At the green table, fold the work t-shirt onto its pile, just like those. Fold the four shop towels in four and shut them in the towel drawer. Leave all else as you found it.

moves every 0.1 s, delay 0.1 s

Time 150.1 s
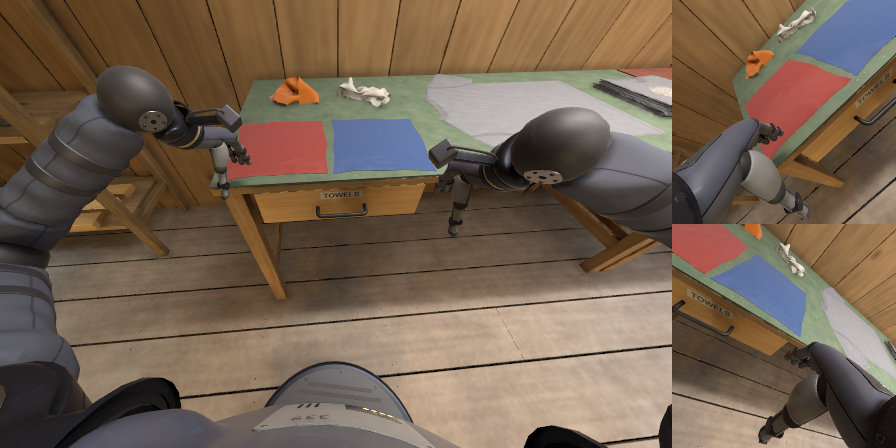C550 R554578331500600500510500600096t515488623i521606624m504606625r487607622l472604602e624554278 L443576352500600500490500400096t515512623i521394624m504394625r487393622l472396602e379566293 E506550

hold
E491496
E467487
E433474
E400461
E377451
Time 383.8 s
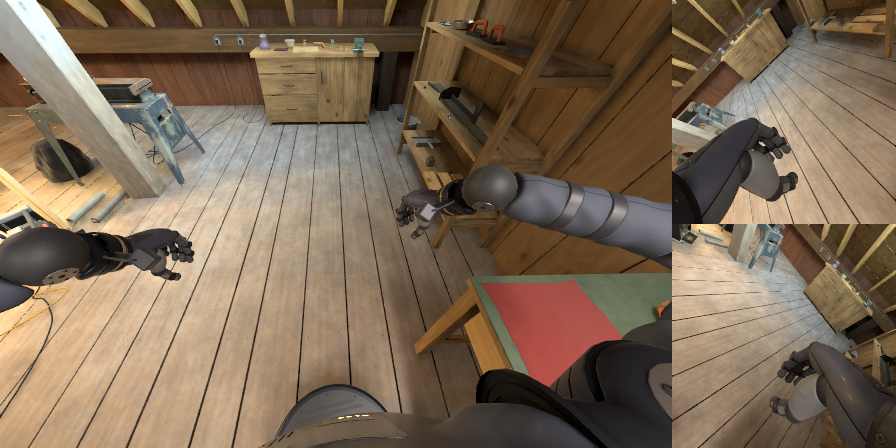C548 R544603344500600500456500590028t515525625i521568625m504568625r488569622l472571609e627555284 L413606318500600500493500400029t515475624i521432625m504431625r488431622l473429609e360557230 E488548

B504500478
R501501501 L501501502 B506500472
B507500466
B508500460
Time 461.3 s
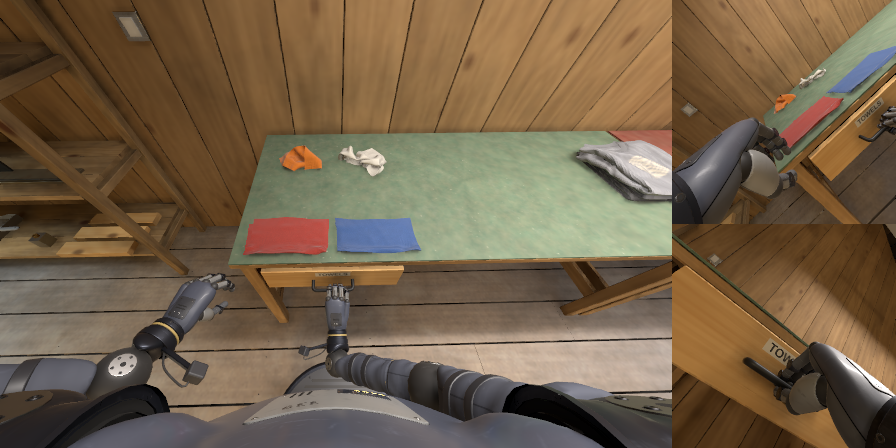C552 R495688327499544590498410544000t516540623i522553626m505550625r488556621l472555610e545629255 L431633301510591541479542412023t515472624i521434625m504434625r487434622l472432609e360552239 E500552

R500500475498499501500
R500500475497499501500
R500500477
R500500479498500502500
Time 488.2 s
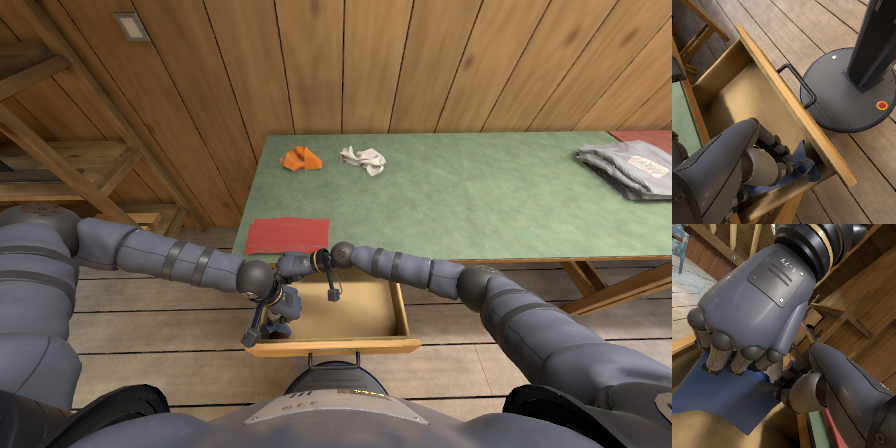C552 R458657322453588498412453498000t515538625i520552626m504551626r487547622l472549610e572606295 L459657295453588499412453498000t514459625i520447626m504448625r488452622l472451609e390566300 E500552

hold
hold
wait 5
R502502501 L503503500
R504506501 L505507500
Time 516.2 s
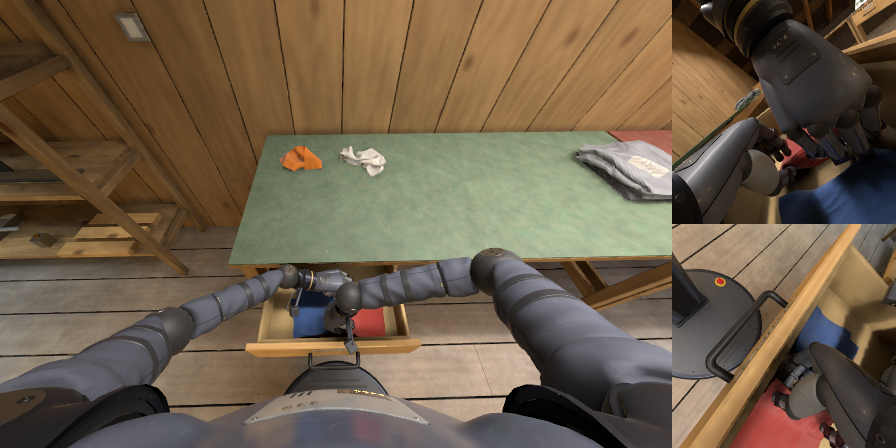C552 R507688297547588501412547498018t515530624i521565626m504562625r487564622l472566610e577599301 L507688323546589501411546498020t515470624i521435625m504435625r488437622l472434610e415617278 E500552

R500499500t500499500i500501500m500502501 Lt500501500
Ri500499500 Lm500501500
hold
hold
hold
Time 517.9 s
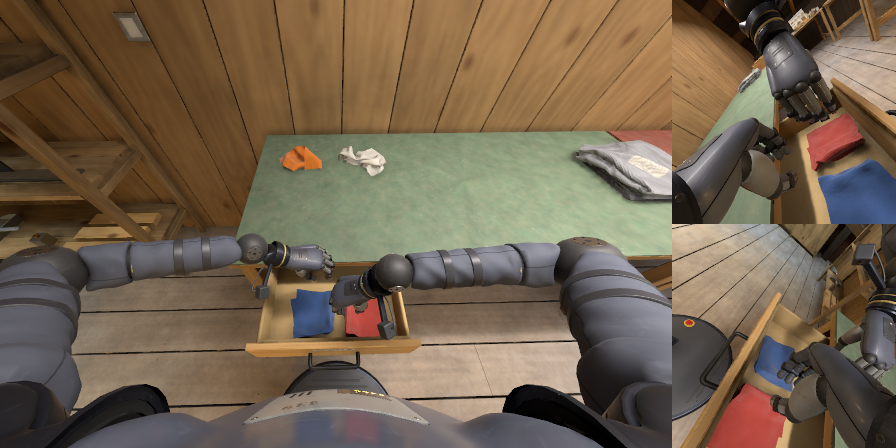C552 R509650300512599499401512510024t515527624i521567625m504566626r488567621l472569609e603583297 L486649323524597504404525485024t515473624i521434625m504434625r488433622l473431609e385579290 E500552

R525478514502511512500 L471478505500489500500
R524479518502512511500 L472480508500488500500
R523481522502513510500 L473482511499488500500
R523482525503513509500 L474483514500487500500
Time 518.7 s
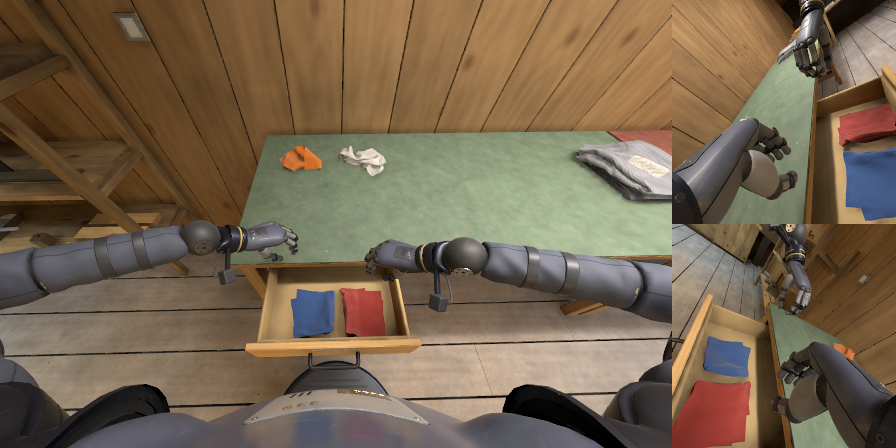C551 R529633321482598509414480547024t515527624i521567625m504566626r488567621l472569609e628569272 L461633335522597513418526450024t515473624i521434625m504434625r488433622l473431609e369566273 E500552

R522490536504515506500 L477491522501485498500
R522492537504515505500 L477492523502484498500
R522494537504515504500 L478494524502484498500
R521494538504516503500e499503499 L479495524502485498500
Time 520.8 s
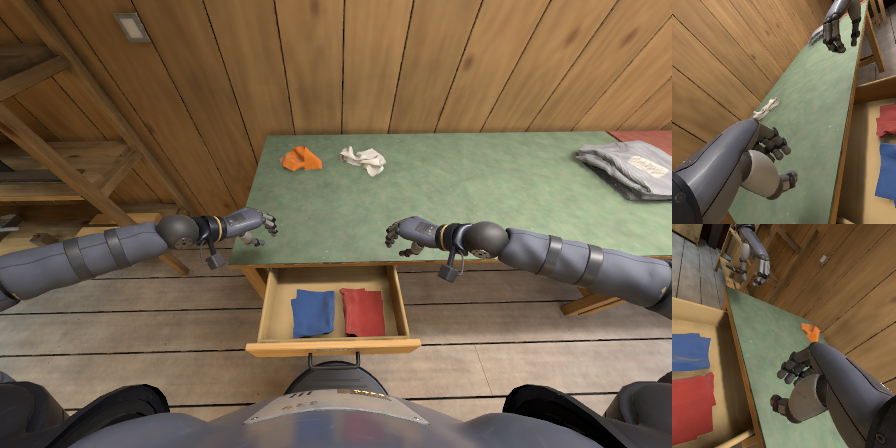C552 R540630333482597515424477561024t515527624i521567625m504566626r488567621l472569609e630566268 L450630342521596519428529437024t515473624i521434625m504434625r488433622l473431609e366564268 E500552

R484508468496486495500 L519508480498514502500e505498512
R484509469496486494500 L520510481498514503500
R484511470496486494500 L522511482498514503500
R483513471497486494500 L524513483498514503500
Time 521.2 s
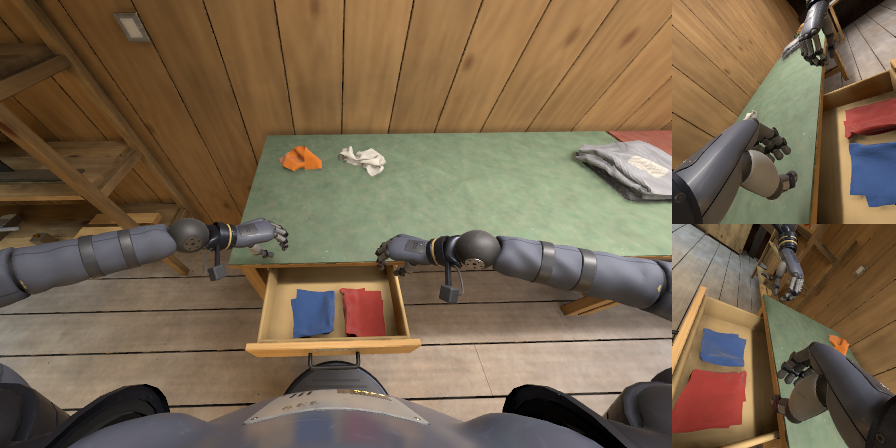C552 R533634319488599506411487545024t515527624i521567625m504566626r488567621l472569609e629567270 L458634334521597512416524452024t515473624i521434625m504434625r488433622l473431609e368563272 E500552

R482514473497486494500e489507518 L526514485498514503500
R480516475498486494500e487509521 L528516486499514503500
R479518478498486494500 L531518488499514504500
R478520480498487494500 L533520490499513504500
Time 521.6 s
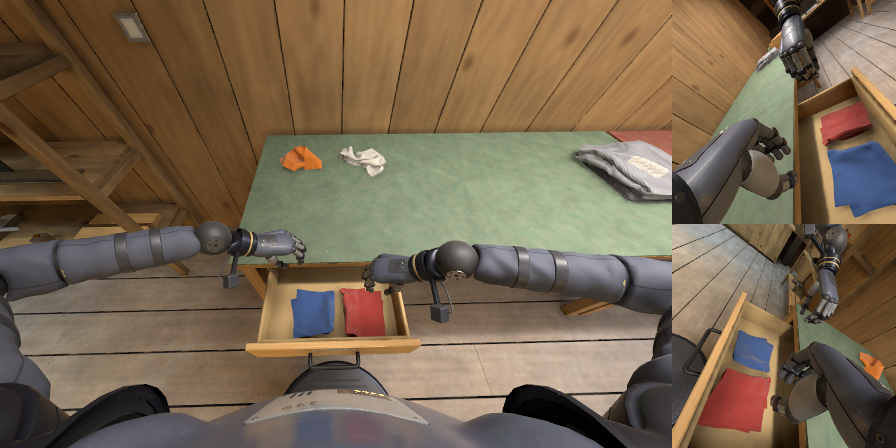C552 R526640307496600501403496525024t515527624i521566625m504566626r488567621l472569609e625570277 L469640327518598506406519470024t515473624i521434625m504434625r488433622l473431609e373567280 E500552

R479522484499488494500 L536522493499512503500e528513531
R479525487499489494500 L537525495499511503500e532515531
R481527489499490495500 L537526497500510503500
R482528491500491496500 L535529496500509503500
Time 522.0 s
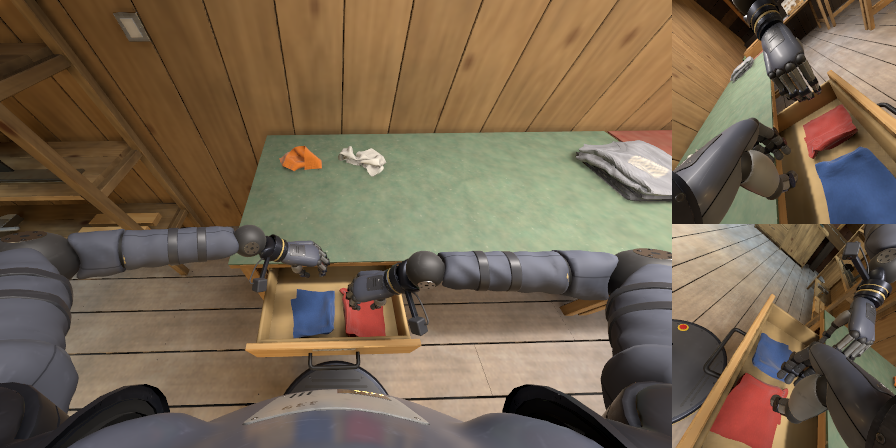C552 R517650301505600499400505508024t515527624i521567625m504566626r488567621l472569609e615577287 L484650324514599502402514487024t515473624i521434625m504434625r488433622l473431609e385573293 E500552

R484530493500493497500 L533530497500507503500
R486533494500494497500 L531533498500505502500
R489536496 L527536500500503501500
R491538498 L522538500
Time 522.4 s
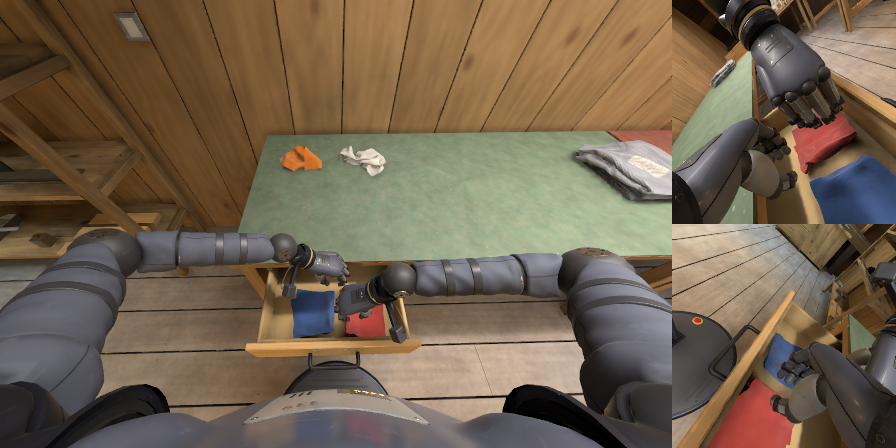C552 R511663298510599500401510498024t515527624i521567625m504566626r488567621l472569609e605585293 L498664323510599500401510497024t515473624i521434625m504434625r488433622l473431609e400583301 E500552

R493537500 L516536500
R496533500 L511532500e520518498
R498525500 L507525500
R499517500 L505518500
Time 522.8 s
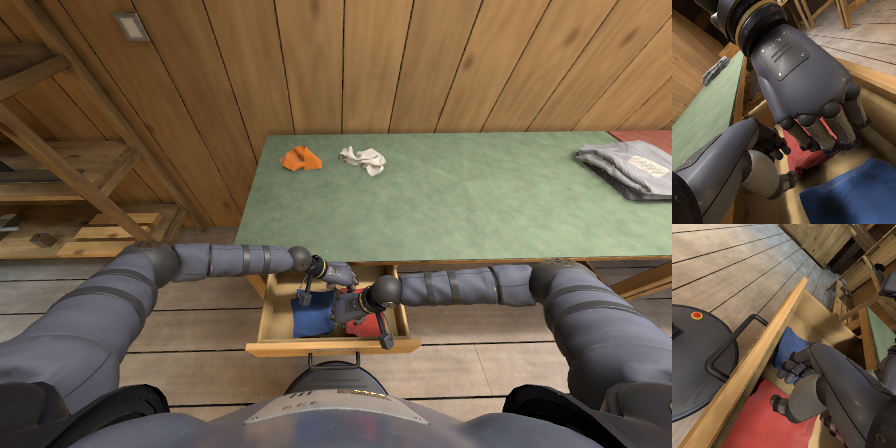C552 R508679298510599500401510498024t515527624i521567625m504566626r488567621l472569609e599594292 L505679323510599500401510497024t515473624i521434625m504434625r488433622l473431609e411593301 E500552

R499509500 L502509500
hold
hold
hold
L500500500
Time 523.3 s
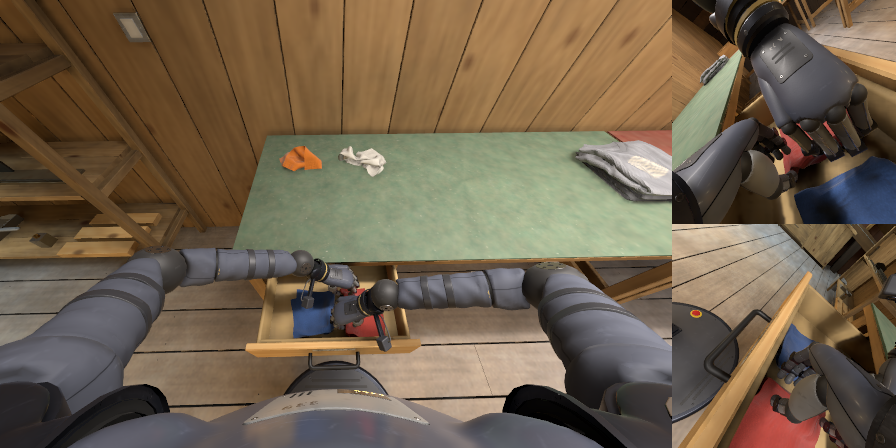C552 R508682298510599500401510498024t515527624i521566625m504566626r488567621l472569609e597596292 L505682323510599500401510497024t515473624i521434625m504434625r488433622l473431609e413596300 E500552

Rt500496500i500504500m500504499r500504500l500504500 Lt500504500i500496500m500496500r500496500l500496500
R500500500500500498500 L501500500500500498500
R500501500500500496500 L502501500500500496500
R499503500500500494500 L502503501500501495500
R499505500500500493500 L503505501500501493500
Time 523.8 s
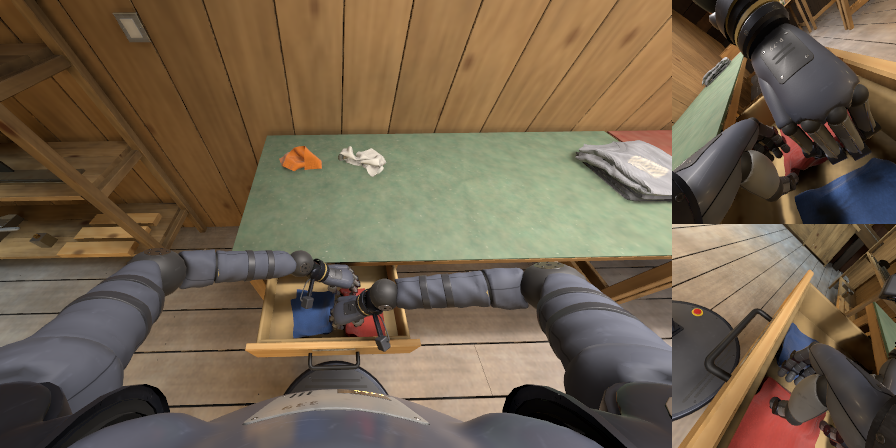C552 R508682298513599500401513498031t515523624i521570625m504570625r488571621l473573609e596596292 L506682323513599500401513497032t515476624i521430625m504430625r488430622l473428609e413597299 E500552

R500507500500500492500 L503508500500500492500
R500509499500499492500 L501510500501499492500
R500510499501500493500 L501510500501500493500
R500511500501500494500e488504505 L500511500500500494500
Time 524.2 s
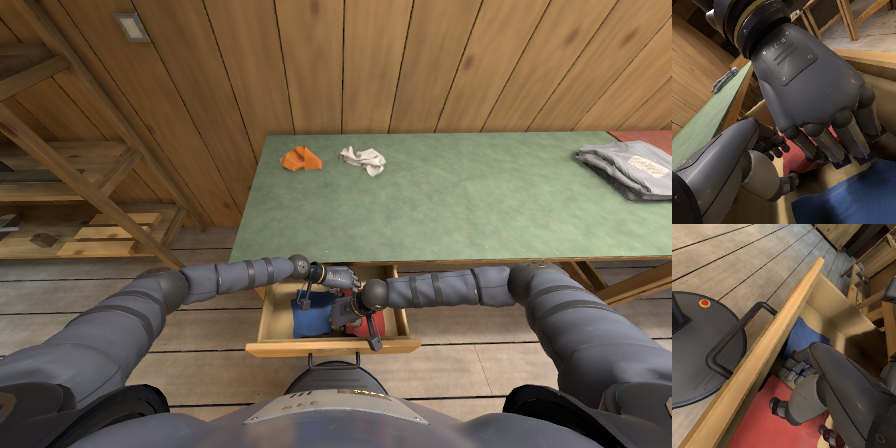C552 R509685298524597500403524498032t515523624i521570625m504570625r488571621l473573609e592598294 L507685324523597500403523497032t515477624i521430625m504430625r488429622l473428609e413605292 E500552

R500510500500500496500 L500511500500500495500
R500508500500500497500 L500509500
R500505500 L500505499501500499500
R500502500 L500501500
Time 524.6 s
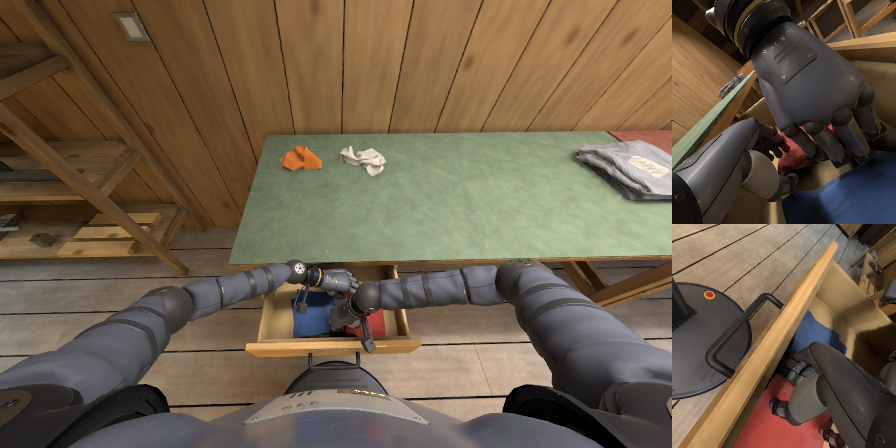C552 R509689298530595500405530498032t515523624i521570625m504570625r488571621l473573609e588599295 L508689323530595500405530498032t515477624i521430625m504430625r488429622l473428609e415611286 E500552

hold
hold
R499500500t500505500i500496500m500497500r500496500l500496500 L499500500t500496500i500503500m500504500r500504500l500504500
R498500500m500496500l500495500 L498501500t500495500m500505500r500505500l500505500
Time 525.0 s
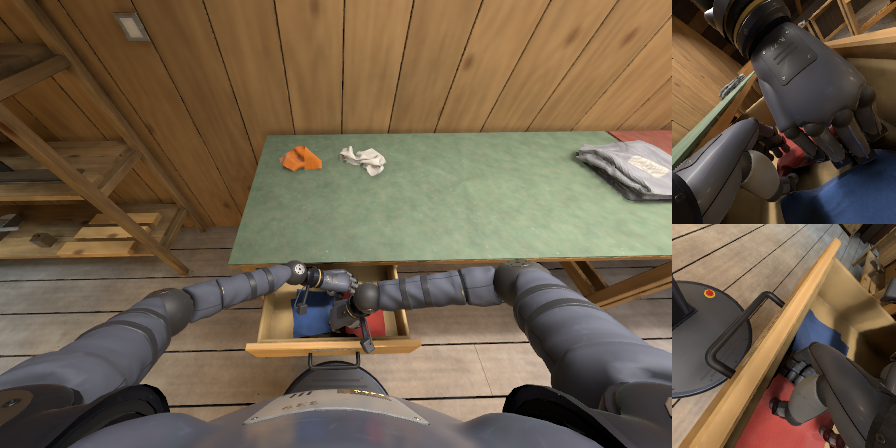C552 R509690298531595501405531498032t515523624i521570625m504570625r488571621l473573609e587600295 L508689324530595501405530498032t515477624i521430625m504430625r488429622l473428609e415611286 E500552

R498501500t500505500i500496500r500496500l500495500 L498501500i500503500r500505500l500505500
R498501500t500504500i500495500m500496500r500496500l500495500 L498501499t500496500i500503500m500505500r500505500l500505500
R497501500t500504500m500496500r500496500l500495500 L498501500t500497500i500503500m500505500r500505500l500504500
Rt500504500i500495500m500496500r500496500l500495500 L497501500t500497500i500504500m500505500r500505500l500504500
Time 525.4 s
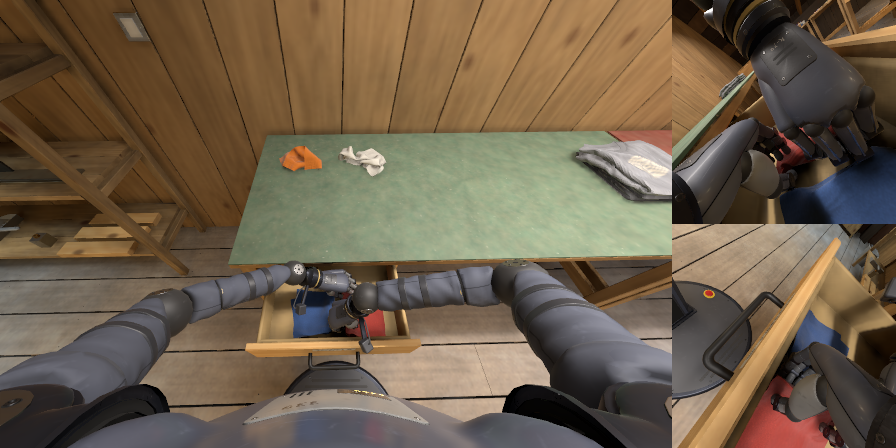C552 R508690298531595501405531498021t515529624i521565625m504565625r488566621l473567609e587600295 L507690323530595501405530498021t515471624i521434625m504436625r488436622l473434609e415611285 E500552

R498501499t500504500i500495500m500496500r500496500l500494500 Lt500497500m500505500r500505500l500504500
R498501499t500504500i500495500m500496500r500496500l500494500 L498501500t500497500i500504500m500505500r500505500l500504500
R497501500t500504500i500495500m500496500r500496500l500494500 L498501500t500496500i500504500m500505500r500505500l500504500
R497501500t500504500i500495500m500496500r500496500l500494500 L498501500t500496500m500505500r500505500l500504500
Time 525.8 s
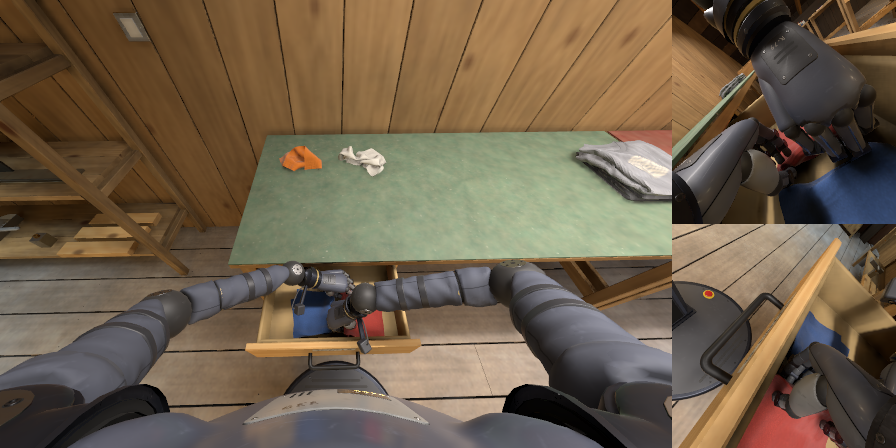C552 R507690298531595501405531498011t515534624i521559625m504560625r488561621l473559609e586601295 L506690324530595501405530498013t515468624i521438625m504442625r488442622l472439609e414612285 E500552

Rt500504500i500495500m500496500r500496500l500494500 L498500500t500496500i500504500m500505500r500505500l500504500
Rt500505500i500495500m500496500r500496500l500494500 Lt500496500i500504500m500505500r500505500l500504500
Rt500505500i500494500m500496500r500496500l500494500 Lt500496500i500504500m500506500r500505500l500504500
Rt500506500i500494499m500496500r500496500 Lt500495500i500505500m500506500r500505500l500505500
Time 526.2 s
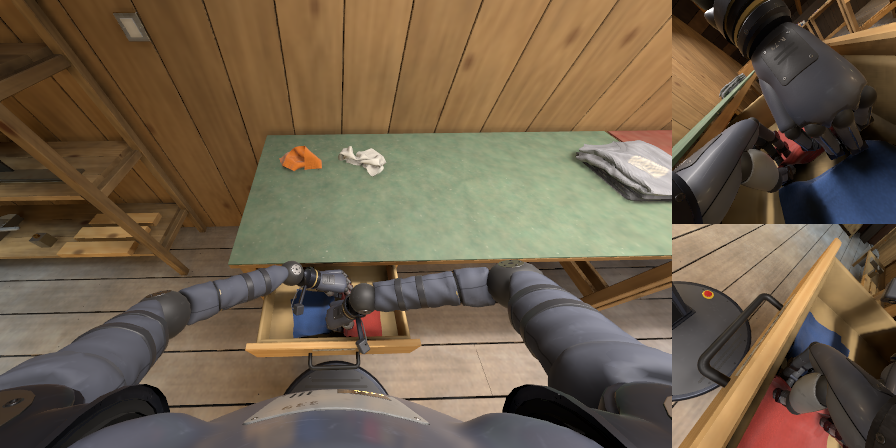C552 R506691298531595501405531498002t515537625i521554626m504555625r488555621l472551610e585601295 L505690324530595501405530498003t515463624i521443625m504448626r488449622l472445609e414612284 E500552

Rt500508499i500493498m500495500r500495500 Lt500495500i500505500m500505499r500504500l500505500
Rt500505499m500495500r500495500 Lt500494500i500505500m500504499l500505500
Rt500504498i499497499m500494499r500495500 Lt500492499i500506499
Rt500506498r500496500 Lt500497499i500507499
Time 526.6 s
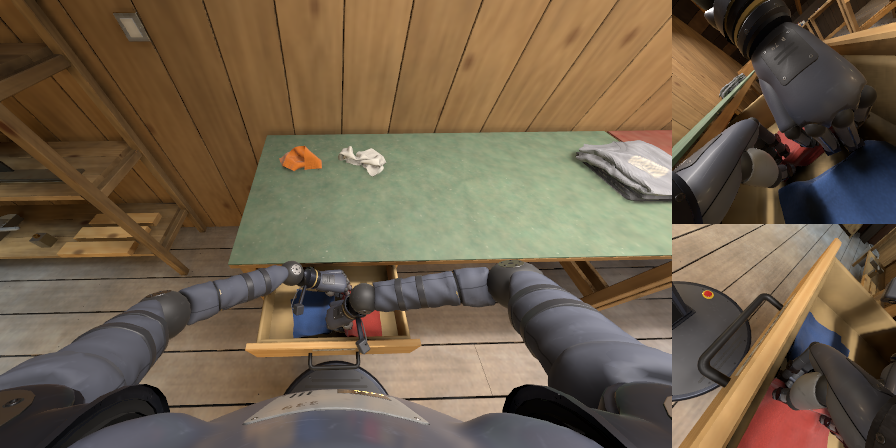C552 R506690298531595501405531498001t515537626i522552626m504553627r488550622l472549610e585601295 L505690324530595501405530498000t515462626i521445626m504450627r488453622l472450609e414612284 E500552

Rt501519494i499491497m500495497 Li500507498
Rt503531487i498484493m501493495 Lt500494498i499504499
Rt505540480i498479490m501490494 Lt501480494i498508497m501507497
Lt503468487i498514494m501510495
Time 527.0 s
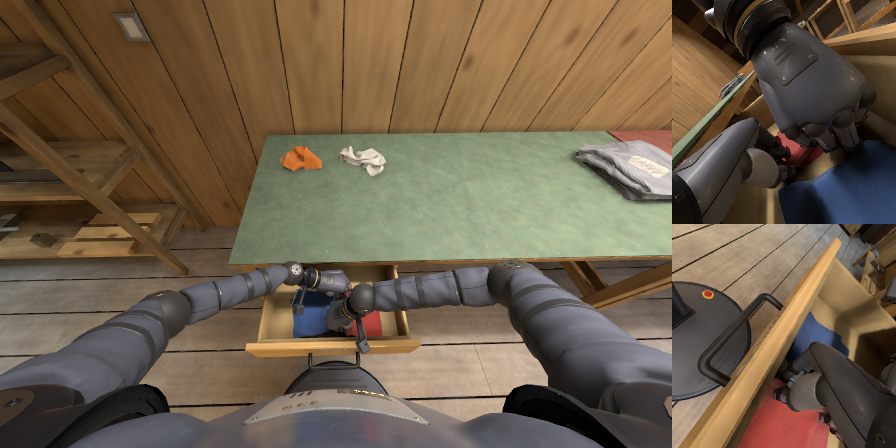C552 R506691298531595501405531498000t513538625i517553626m504553626r488548622l472549610e585601295 L505690324530595501405530498000t515463626i521447626m504450627r488453622l472451609e414612284 E500552

R501499500 L501499500t505461481i498520491m501512493
R502494500500500501500 L502495500i498521490e498494506
R504489500 L504490500500500501500e497490510
R506484500500500502500 L507484500500500502500i497521490
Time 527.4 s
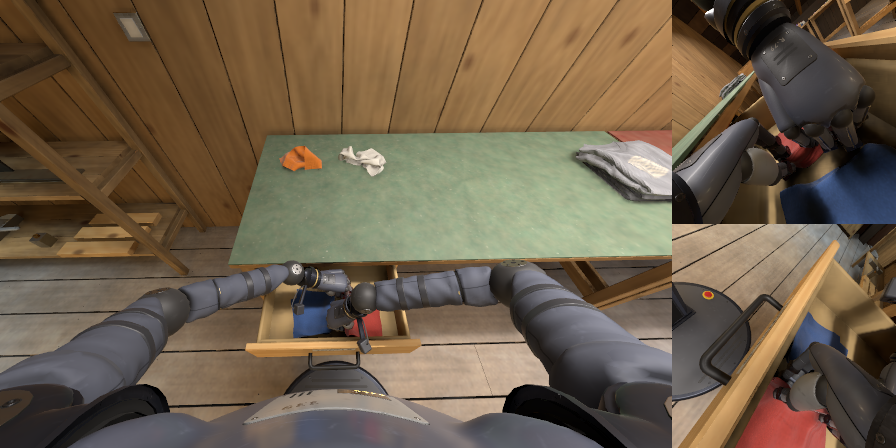C552 R507688298530595501405530498000t515538625i521553626m503553626r488548622l472549610e587600295 L506688323530595501405530498000t517460625i523447626m509450627r488453622l472451609e413610287 E500552

R509481500500500502500 L510481500499500502500
R511479500500500502500 L512479501500500502500
R513480500499500502500 L513480501500500502500
R514481501499500502500 L514481500500500502500
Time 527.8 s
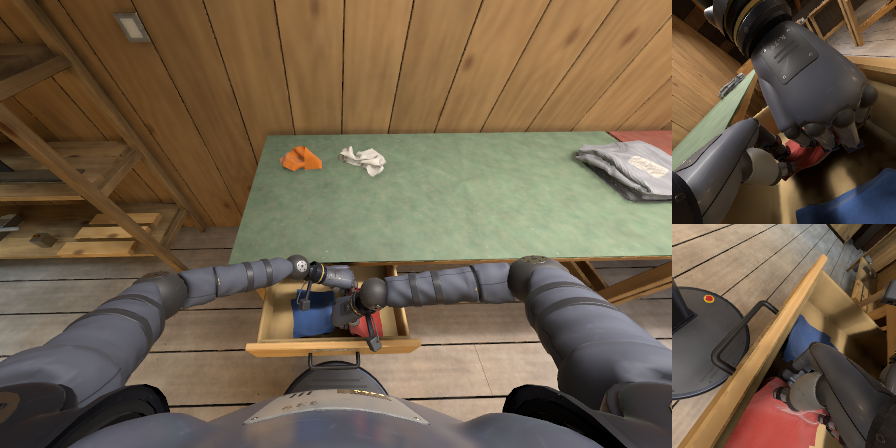C552 R511681298527596501404527498000t515538625i521553626m503553626r488548622l472549610e592596295 L510681324527596501404527498000t517460625i522446626m508450627r488453622l472451609e412605291 E500552

R514482501500500502500 L514482500500500502500
R513485500 L514484500500500502500
R512488500500500501500 L513487500e508486516
R510491500 L510491500
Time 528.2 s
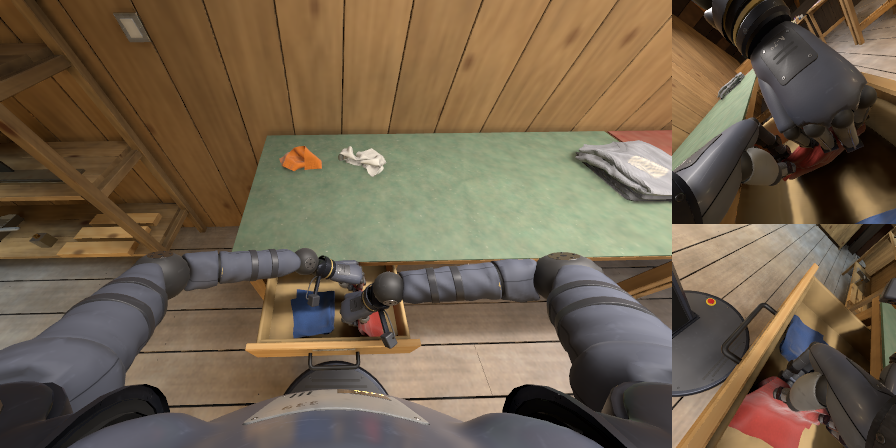C552 R516674298525597501403525498000t515538625i521553626m503553626r488548622l472549610e600591294 L516674324524597501403524497000t517460625i522446626m508450627r488453622l472451609e414598299 E500552

R507494500 L506494501
R503497500 L503497500
R501499500500500500500
hold
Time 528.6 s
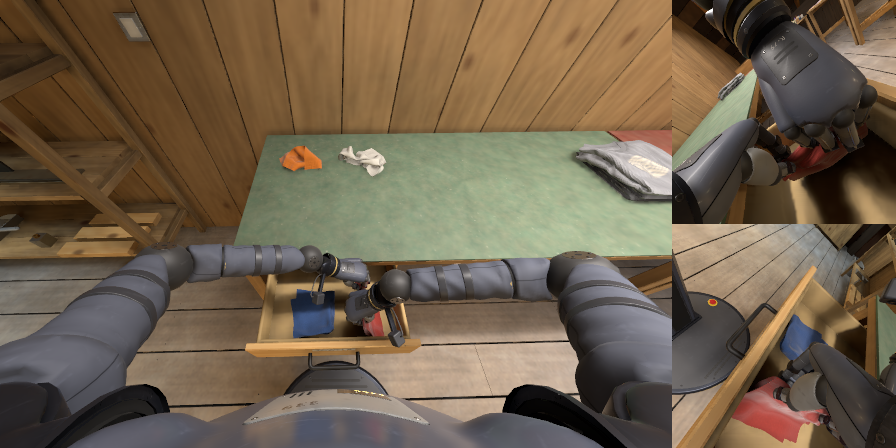C552 R519672298524597500403524498000t515538625i521553626m503553626r488548622l472549610e603588293 L518672324524597501403524497000t517460625i522446626m508450627r488453622l472451609e416595302 E500552

hold
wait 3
R503493500500500501500 L504493500500500501500
R508485500500500502500 L508485500500500502500
R513478500500500502500 L513477501500500502500
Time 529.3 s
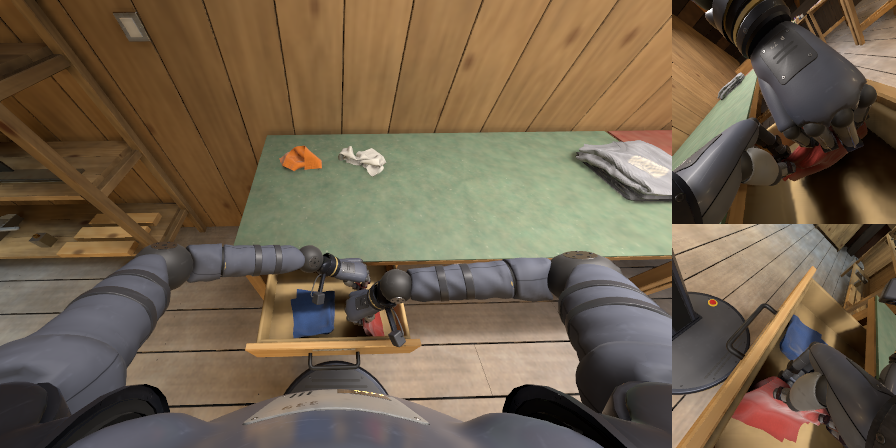C552 R520670298523597500403523498000t515538625i521553626m503553626r488548622l472549610e606586292 L519670324524597501403524497000t517460625i522446626m508450627r488453622l472451609e418592305 E500552

R516473500500500502500 L516473500500500502500
R516470500t505538481e519476494 L517470500500500502500e511476516
R516470500 L517469500e510478514
R515470500 L515469500
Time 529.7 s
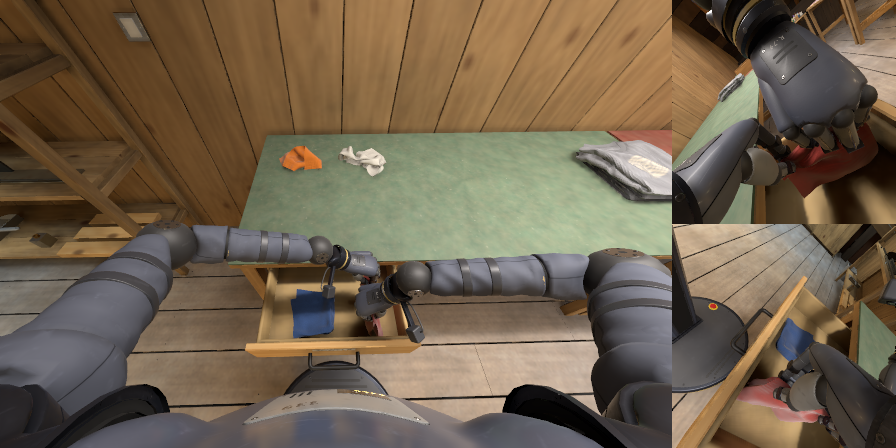C552 R526659298521598501402521498000t515538625i521553626m503553626r488548622l472549610e614577289 L525659324521598501402521497000t517460625i522446626m508450627r488453622l472451609e421583311 E500552

R513469500 L514469500
R512468500 L513468501500500499500
R513469500500500499500 L513469500
R516471500500500497500 L515471500500500498500
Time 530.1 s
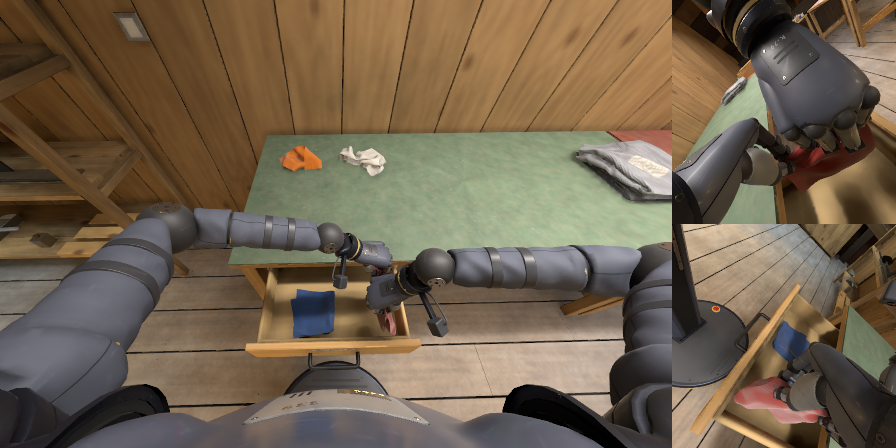C552 R531647298521598501402521498000t515538625i521553626m503553626r488548622l472549610e619571286 L531647324521598501402521497000t517460625i522446626m508450627r488453622l472451609e423579313 E500552

R520475501 L520474500500500497500
R526483501499500496500 L526483501500500496500e518496505
R531491501500500495500 L531491501500500496500e524500504
R533496500500500495500 L533496501500500495500e526505502
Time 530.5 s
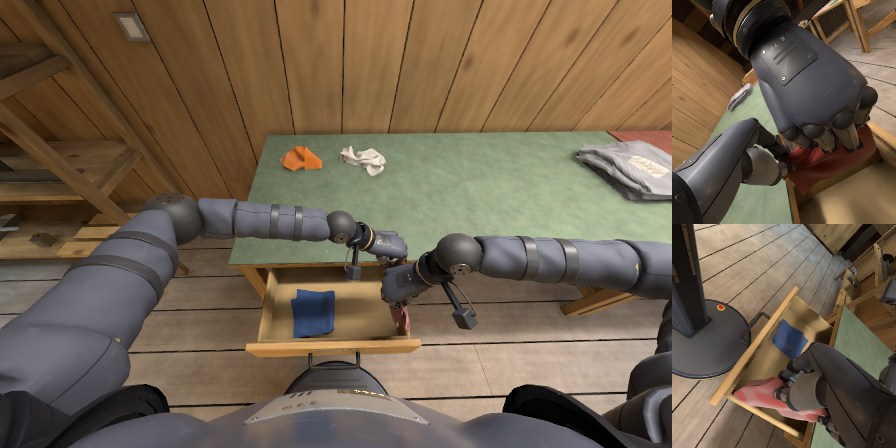C552 R540636299525597501403525498000t515538625i521553626m503553626r488548622l472549610e625563280 L539637324525597501403525497000t517460625i522446626m508450627r488453622l472451609e428575316 E500552

R533499501500500495500 L533498501500500494500
R528504501500500494500 L528504501500500494500
R523509501500500494500 L522509501500500494500
R516510500500500495500 L515511501501500495500
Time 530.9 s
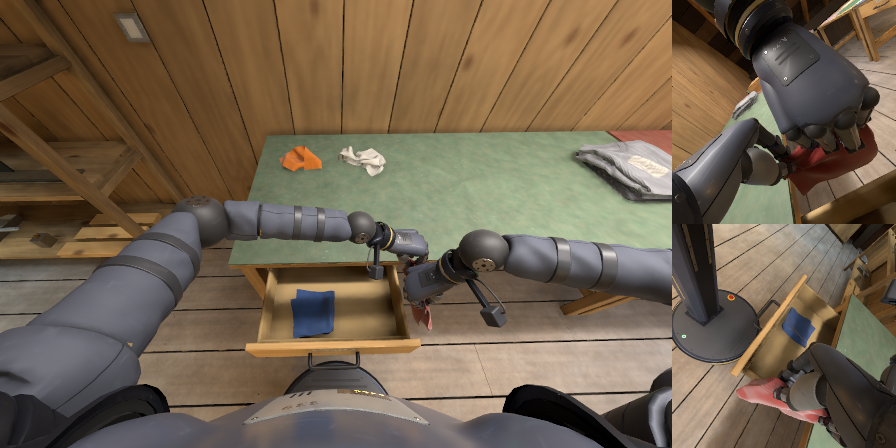C551 R553636299532595501405532498000t515538625i521553626m503553626r488547622l472549610e630560271 L553636325532595500405532497000t517460625i522446626m508450627r488453622l472451609e438579316 E500552

R510508500500500496500 L510508500501500497500
R505505500 L505505500
R501502500500500499500 L502501500500500499500
L500500500
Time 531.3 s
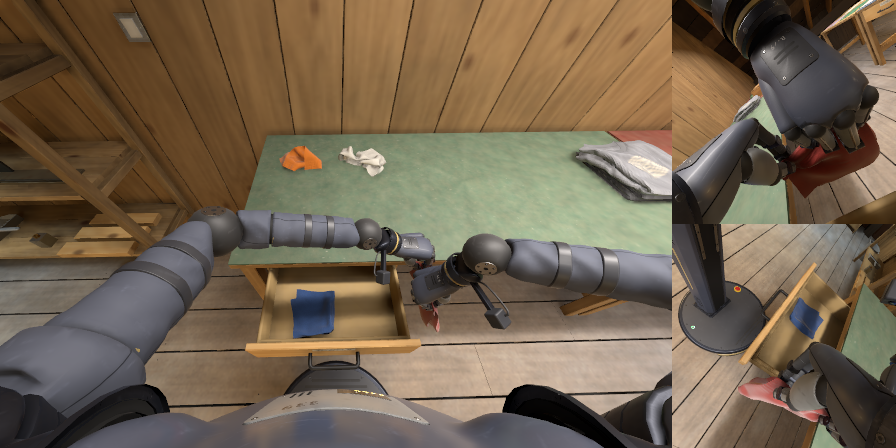C552 R559640299537593501407537498000t515538625i521553626m503553626r488548622l472549610e630560270 L558640325537593501407537498000t517460625i522446626m508450627r488453622l472451609e442583314 E500552

hold
L499500500
hold
hold
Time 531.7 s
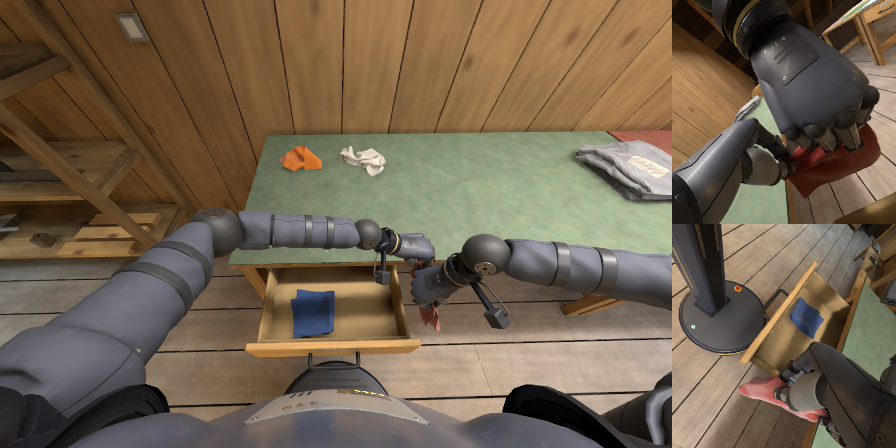C552 R559640299537593501407537498000t515538625i521553626m503553626r488548622l472549610e630560270 L558640325537593501407537498000t517460625i522446626m508450627r488453622l472451609e442583314 E500552

hold
hold
hold
R500505500500500499500 L500505500
R500512501 L499512501500500499500
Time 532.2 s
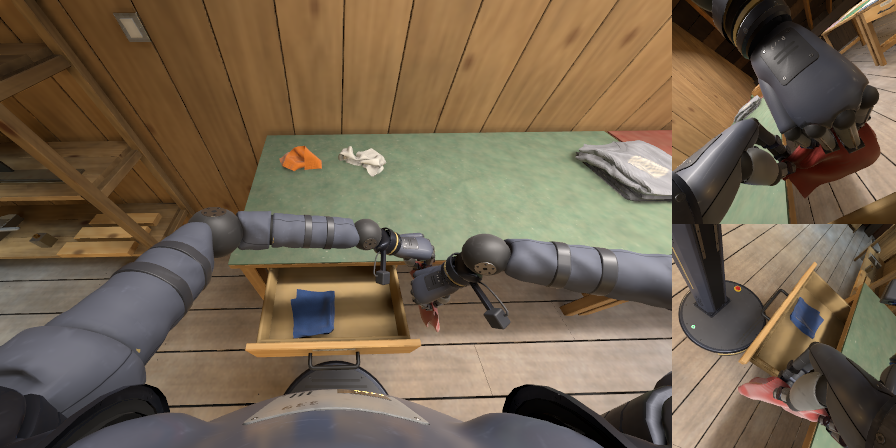C552 R559640299537593501407537498000t515538625i521553626m503553626r488548622l472549610e630560270 L558640325537593501407537498000t517460625i522446626m508450627r488453622l472451609e442583314 E500552

R498519501500500498500 L498519501500500498500
R497523502500500497500e492509514 L497524502500500497500
R496525502500500497500e491510515 L497525502500500497500
R495525501500500497500e490511515 L494525502500500497500
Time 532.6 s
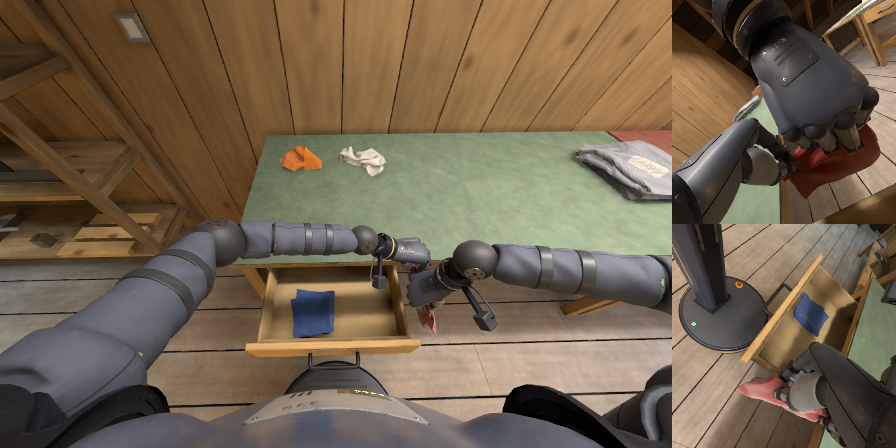C552 R558647300540592501408540498000t515538625i521553626m503553626r488547622l472549610e628563274 L558647325539592501408539498000t517460625i522446626m508450627r488453622l472451609e442590311 E500552

R489522500500500497500 L489522501500500496500
R483518500501500497500 L483520500500500496500
R479516500501500497500 L479516500501500497500
R478514500500500497500 L478514500501500497500
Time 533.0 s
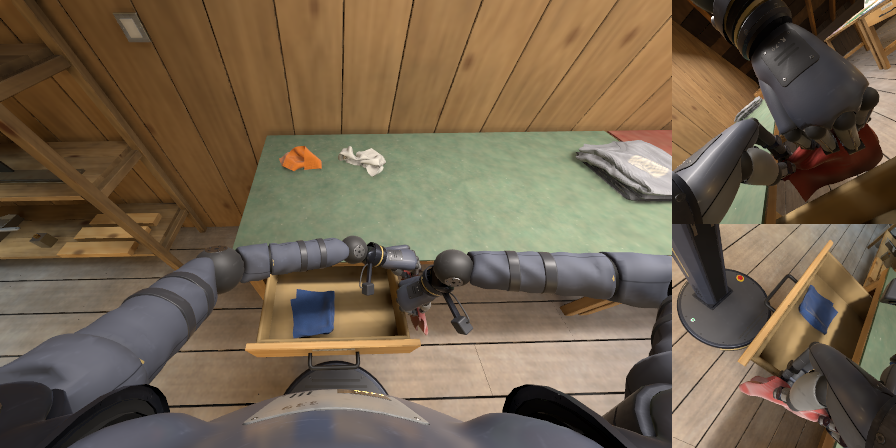C552 R554656300544590501410544498000t515538625i521553626m503553626r488547622l472549610e622569281 L553656326544590501410544498000t517460625i522446626m508450627r488453622l472451609e439602302 E500552

R478513499500500497500 L478513500500500497500
R478513499500500497500 L478514499500500497500
R478513499500500498500 L478513499500500498500
R477513499501500498500 L478514499500500498500e486510486
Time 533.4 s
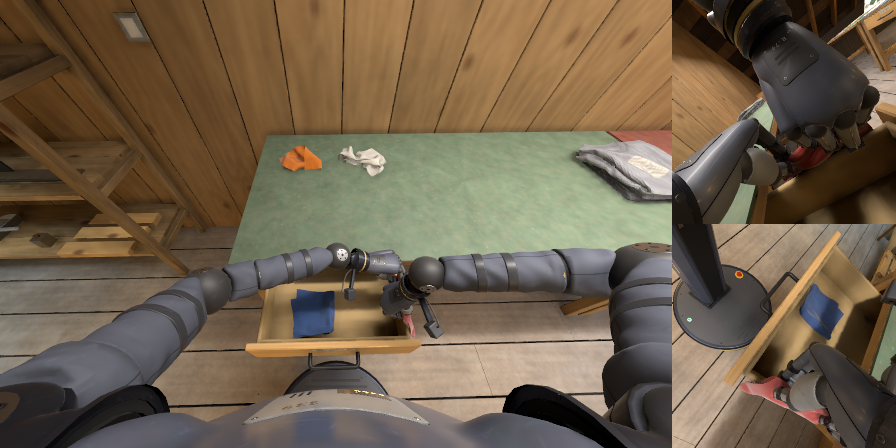C552 R545662300548588501412548498000t515538625i521553626m503553626r488547622l472549610e614576289 L544662326548588501412548498000t517460625i522446626m508450627r488453622l472451609e432609294 E500552

R478514499 L478514499
R479514499 L478515499
R480515500500500500500 L480515500
R480516500 L481516500
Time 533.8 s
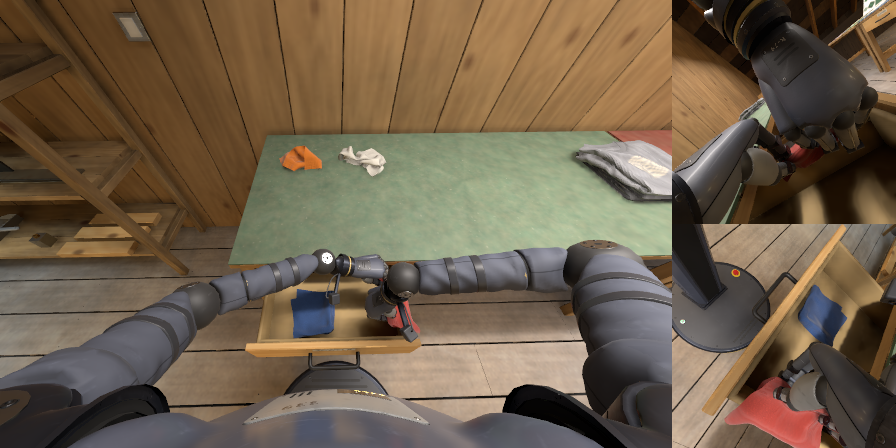C552 R535669299550587501413550498000t515538625i521553626m503553626r488547622l472549610e603584295 L534669325550587501413550498000t517460625i522446626m508450627r488453622l472451609e426614287 E500552

R480516499 L481516499
R480516499 L480517499
R481516499 L480517499
R481517499e479511506 L481517500
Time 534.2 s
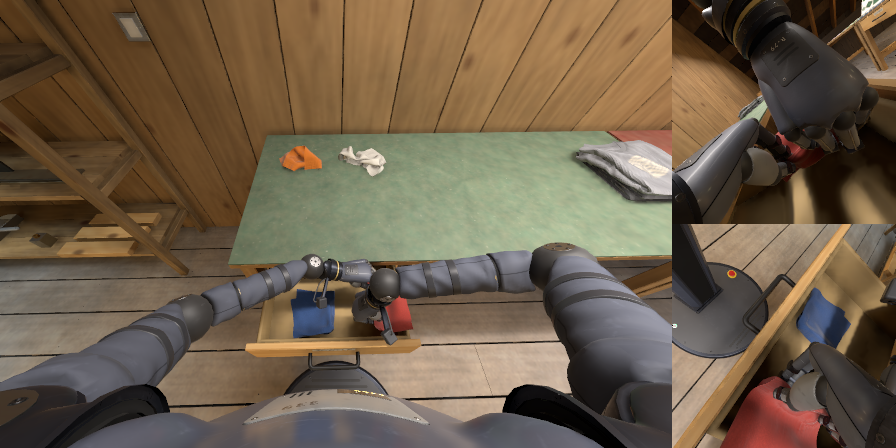C552 R527675299550587501413550498000t515538625i521553626m503553626r488547622l472549610e597589297 L527675325549587501413549498000t517460625i522446626m508450627r488453622l472451609e423616283 E500552

R481516500 L481517500
R480516500 L480516499
R479515499 L479514500
R479513499 L479514499e494501494
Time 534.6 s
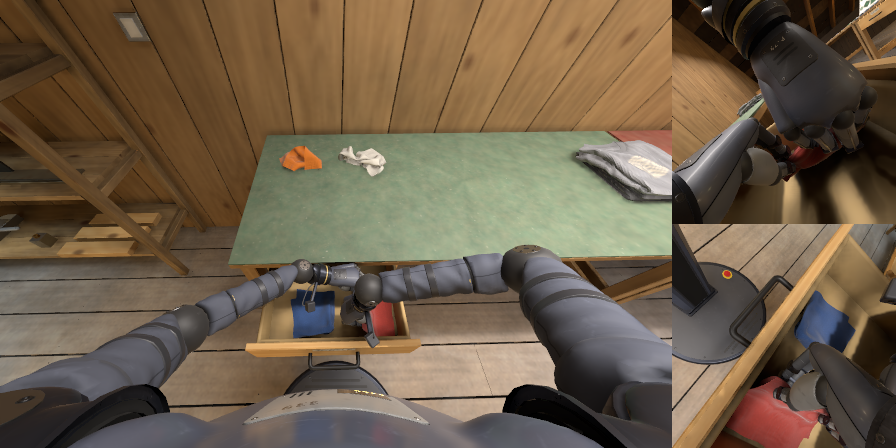C552 R519682299550587501413550498000t515538625i521553626m503553626r488547622l472549610e588594299 L518682325550587501413550498000t517460625i522446626m508450627r488453622l472451609e422618279 E500552

R481511499 L481512499e494500496
R483510500 L483510499
R487507500 L487507500
R491505499 L491505500
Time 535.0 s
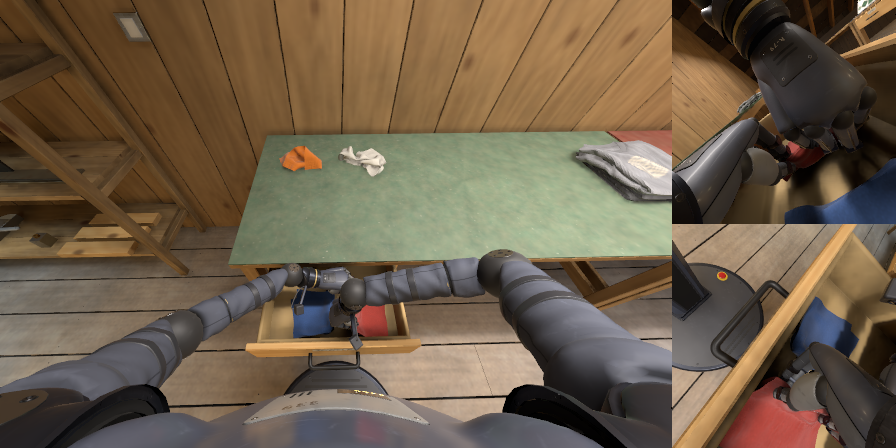C552 R511687299550587501413550498000t515538625i521553626m503553626r488547622l472549610e579599300 L510687325550587501413550498000t517460625i522446626m508450627r488453622l472451609e419619276 E500552

R495502499 L496502500
L499501500
hold
hold
